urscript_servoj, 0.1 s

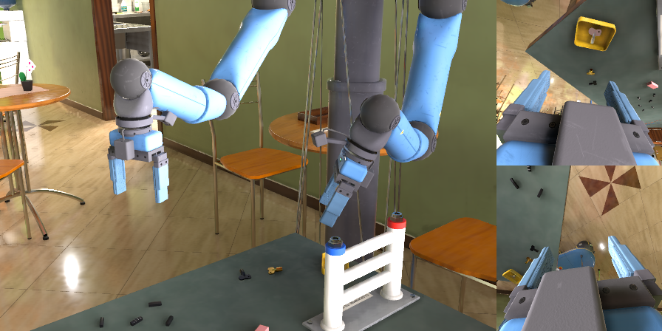R joints 14 49 65 0 -114 0, 665 -362 184, 0 0 -100, -24 -97 0, 94. L joints -16 22 99 24 -108 124, 538 -4 126, 6 -42 -91, 99 14 0, 94. Torso joints 658. Camera 1621 114 580, -92 -24 -31, -25 97 -2
servoj([0.2443, 0.8545, 1.1390, -0.0018, -1.9949, -0.0011]) # right
rq_move(0) # right
servoj([-0.2757, 0.3843, 1.7195, 0.4202, -1.8898, 2.1594]) # left
rq_move(0) # left
set_torso([0.658])

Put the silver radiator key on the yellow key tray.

halt
